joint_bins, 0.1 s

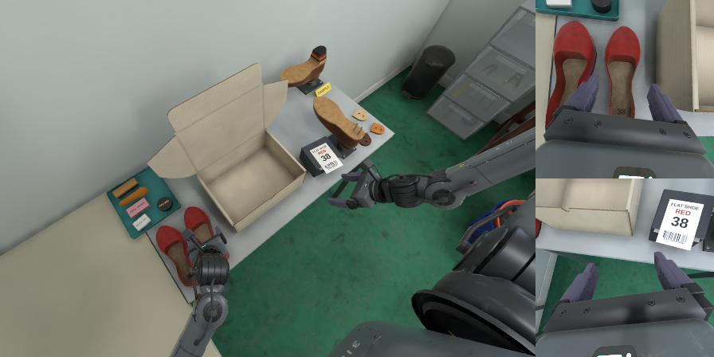R joints -19 100 -59 125 28 -13 -110, 290 -405 952, 62 23 -75, 31 -95 -4, 94. L joints 15 21 -66 101 29 -66 -146, 449 23 889, 60 -8 -79, -13 -99 0, 82. Torso joints 555. Base. Head -39 65. Camera 207 -38 1666, 33 -27 -91, -63 -78 0

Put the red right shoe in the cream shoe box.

128 128 128 128 128 128 128 255 131 125 123 122 136 127 131 222 128 128 128 128 128 128
